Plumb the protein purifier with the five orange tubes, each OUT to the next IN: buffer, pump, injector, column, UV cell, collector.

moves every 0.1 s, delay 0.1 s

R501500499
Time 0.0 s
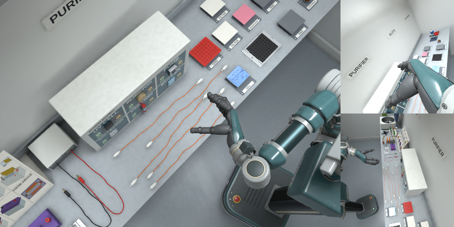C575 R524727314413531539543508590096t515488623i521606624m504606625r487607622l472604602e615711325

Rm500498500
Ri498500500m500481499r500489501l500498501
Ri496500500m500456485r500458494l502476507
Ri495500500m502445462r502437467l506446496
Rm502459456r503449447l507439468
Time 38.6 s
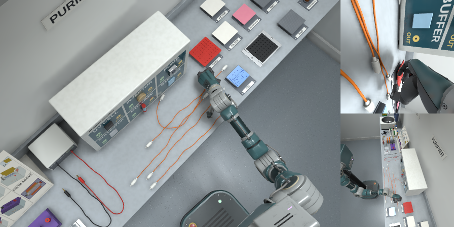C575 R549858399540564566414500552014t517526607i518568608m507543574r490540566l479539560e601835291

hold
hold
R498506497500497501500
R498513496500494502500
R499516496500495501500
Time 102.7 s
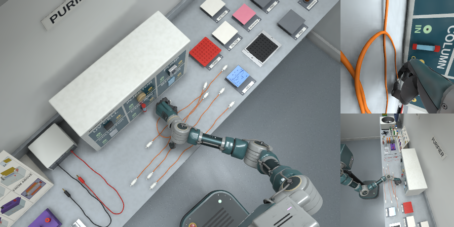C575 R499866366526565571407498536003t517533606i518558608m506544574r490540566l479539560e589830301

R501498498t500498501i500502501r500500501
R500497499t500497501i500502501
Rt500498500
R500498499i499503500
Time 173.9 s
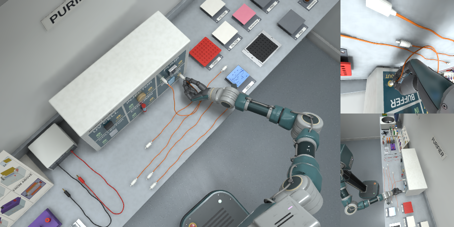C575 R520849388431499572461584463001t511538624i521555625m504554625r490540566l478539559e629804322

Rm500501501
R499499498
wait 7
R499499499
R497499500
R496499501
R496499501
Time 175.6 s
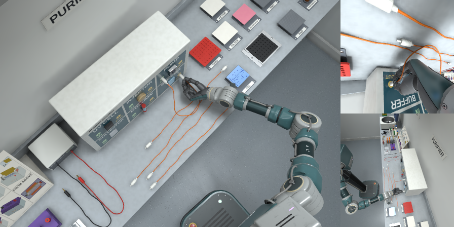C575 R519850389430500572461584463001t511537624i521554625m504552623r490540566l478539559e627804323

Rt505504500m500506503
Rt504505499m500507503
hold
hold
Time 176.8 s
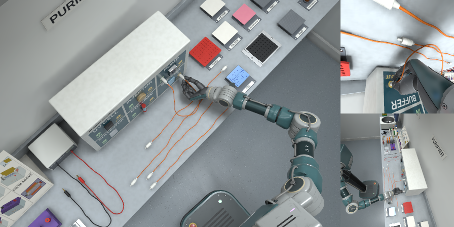C575 R518849390430499572461585463001t516535624i521554625m504548620r490540566l478539559e626804324

Rt500501500m500502502
Rt500504501m500507504
hold
R493498504
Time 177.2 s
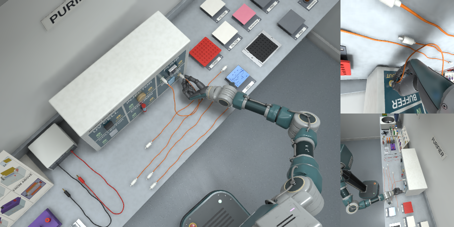C575 R518849390430499572461585463000t516537625i521555625m505548620r490540566l478539559e626804324

hold
hold
R491499504
R491500504
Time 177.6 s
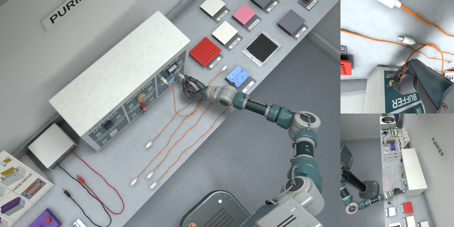C575 R518849390431499572461585463000t516537625i521555625m505548620r490540566l478539559e626804323

R490500504i500498500m499505503
R489500503t499502499i499497500m499507504
Rt499503498
Rt499504498i499497499
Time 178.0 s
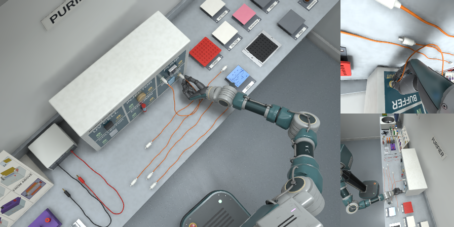C575 R518850390431499572461585463000t516537624i521554626m504549620r490540566l478539559e625805323

Ri500499499
R491497505i500502500
hold
Ri500499499m500501502
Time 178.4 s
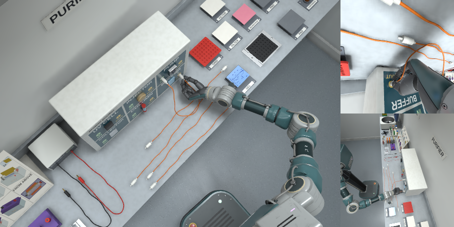C575 R517850390430499572461585463000t516538623i521556626m504550620r490540566l478539559e625805323

Ri501497499
Ri501495499
Rm501502502
Rm501503503
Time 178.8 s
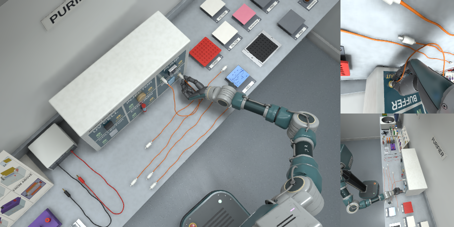C575 R517850390430499572461585463000t516538624i522554625m504549620r490540566l478539559e625805323

R494498502t498482502i498516503m500494490
R498497496t498466501i493537500m501491462
R505497487t498470501i493536499m500495456
R516495470t500490499i495523499r500500498l501500499
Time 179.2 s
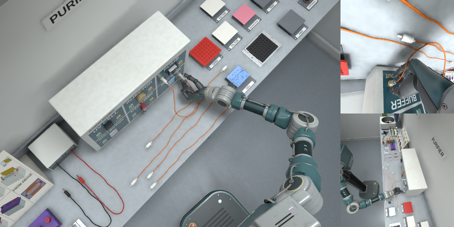C575 R516849389430499572461584463027t515516626i519576628m504540594r490540566l478539559e625805323

R523490456499501500500t501505495i498502500m502503489r500500497l501500497
R525484447496505502500t500499494i499497493r500500501l501500500e535517463
R522481446494510505500t500500488i500494488m500500499r500500502l500500501
R517482458492514508500t500502485i500494483r500500502
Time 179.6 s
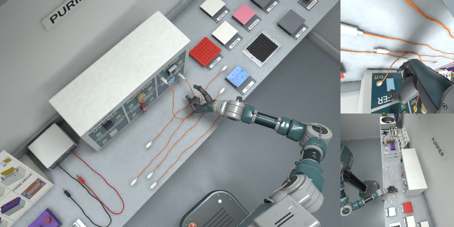C575 R527844368436501577456581462037t515511618i515584620m506543574r490540566l479539559e641812307

R512484472492515509500t501508488i501491487
R508488482493513507500t501511493i501490493
R505491488495510505500t501510498i502490498
R502495493497505503500t501504500i501495500
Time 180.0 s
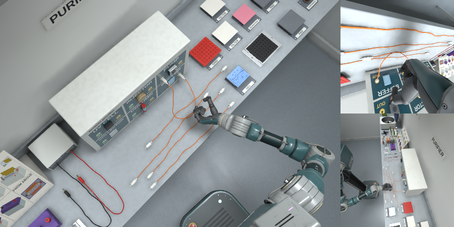C575 R532839360450504586442572463022t517521607i516573608m506543574r490540566l479539559e643820295

Ri500496500
Rt500499500i500498500
R500500499
Ri500498499
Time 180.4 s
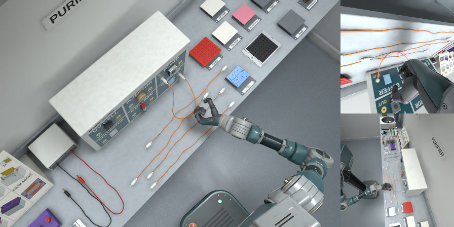C575 R533838359452505588440571463017t517523607i517568608m506543574r490540566l479539559e642822292

Rt500504498i501495498m500500498r500500498l500500499
Rt500501500i500499500m500500501r499500500l500500501e503495505
Rt500505499i500497499m500500499r500500499l500500499e509484517
R500499499t500501501i499502501m500500501r500500501l500500501e512475526
Re511472528
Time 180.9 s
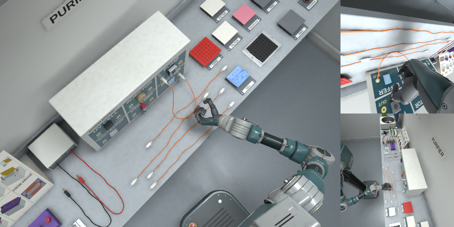C575 R533838359452505588440571463014t517526606i518566607m506543574r490540566l478539559e644819295

Re509472527
Re506472527
Re504473525
R500499499e502473523
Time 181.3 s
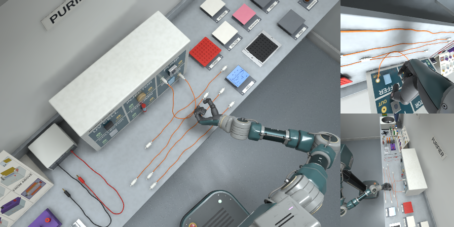C575 R533838359452504588440571463014t517527607i517567608m506543574r490540566l478539560e647805309

Re501474522
R501499499e499475520
Re498476518
R500499499501500500500e496477517
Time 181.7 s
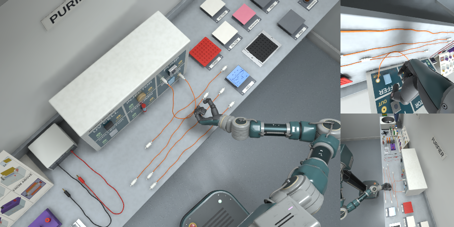C575 R533838359452505588440571463014t517527607i517567608m506543574r490540566l478539560e647795317

Re495479516
R500499499500500500500e495481514
Re495481513
Re494481513
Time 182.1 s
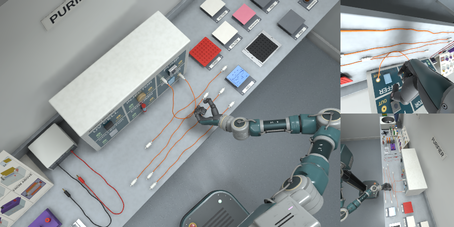C575 R533838359452504588439571464014t517527607i517567608m506543574r490540566l478539560e644787324

Re493482512
Re493484510
hold
hold
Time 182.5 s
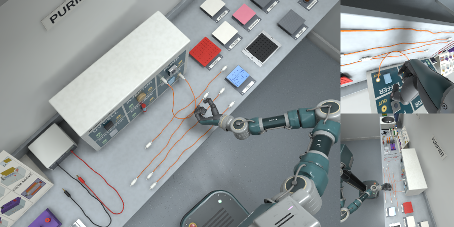C575 R533838359452504588439571464014t517527607i517567608m506543574r490540566l478539560e642781327

hold
hold
R496499494498504502500
R492499489495508505500e491509502
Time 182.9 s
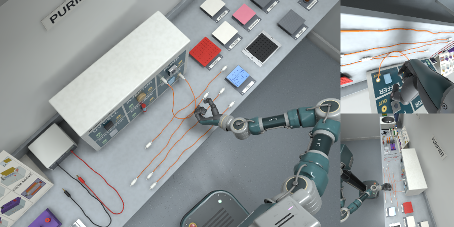C575 R533838359453504588439570464014t517527607i517567608m506543574r490540566l478539560e642781328

R487499483492513508500e484514504
R483498478490518510500
R480497474488521512500
R479497473487522514500
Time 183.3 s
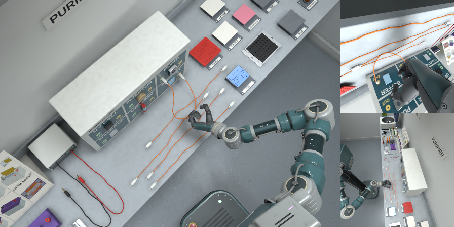C575 R527838351475514596421554472014t517527607i517567608m506543574r490540566l478539560e631791329

R478498474487523514500
R478498474486523513500
R476499475486523513500
R474501478487523514500
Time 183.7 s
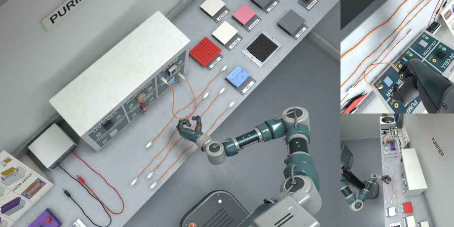C575 R518838340504532595406532493014t517527607i517567608m506543574r490540566l478539560e614807325

R471503480487522514500
R470504481487522513500
R469505482487523513500e452521478
R469505482487523513500
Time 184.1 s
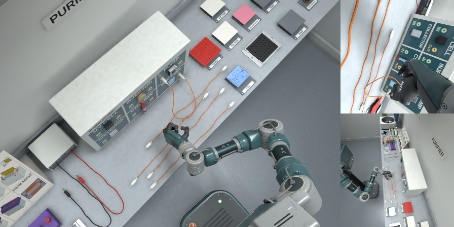C575 R508841333523551583403516517014t517527607i517567608m506543574r490540566l478539560e599816319

R468505483487522514500
R467508483487522514500
R464511483487522513500
R461515483487522513500
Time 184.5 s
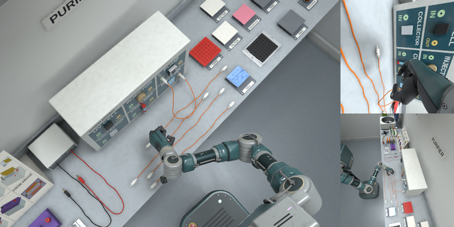C575 R492845324536574556414503551014t517527607i517567608m506543574r490540566l478539560e574824304

R462519485489520512500
R467522487491516511500
R480523492494509507500
R493522497498503503500e496501495
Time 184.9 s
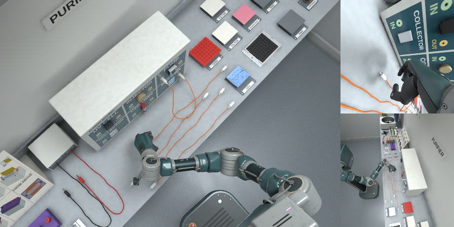C575 R478855318536586536428501570014t517527607i517567608m506543574r490540566l478539560e561825292

R500513499
hold
R501500499
hold
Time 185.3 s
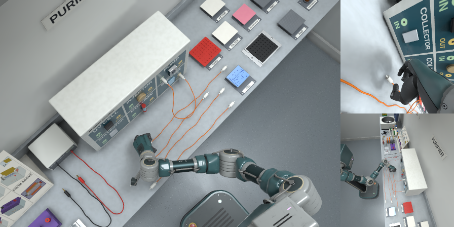C575 R478859319535587536429500570014t517527607i517567608m506543574r490540566l478539560e562825292

hold
R500499499
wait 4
R500500500
hold
hold
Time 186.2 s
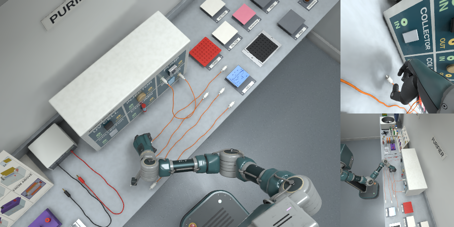C575 R478859319535587536428500570014t517527607i517567608m506543574r490540566l478539560e562825292

hold
R501508498
R501517498499501501500
R501519498
R500514499
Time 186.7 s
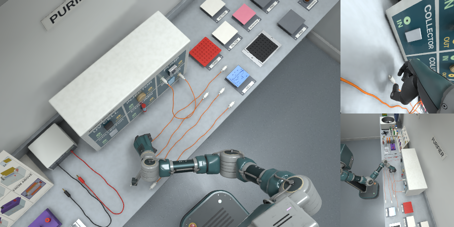C575 R478864319535587535429500570014t517527607i517567608m506543574r490540566l478539560e562826291

R500508499
hold
hold
hold
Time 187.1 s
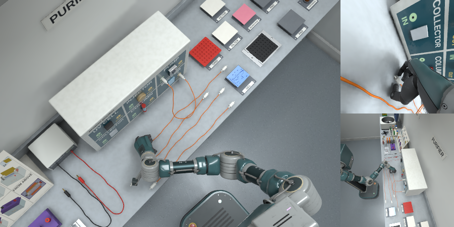C575 R478867319534587535429500570014t517527607i517567608m506543574r490540566l478539560e562826291

Rt501505500i501495500
hold
hold
Rt500502500i500495500
Ri500495500
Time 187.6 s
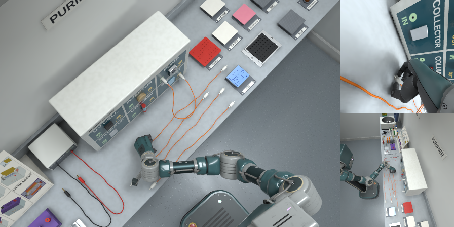C575 R478867319534587535429500570006t518532607i518562608m506543574r490540566l478539560e563826291

Rt499502500i500495500
Rt500503500i501495500
Rt500500499i500499499
Rt501503497i501496497m500500498r500500498l501500498
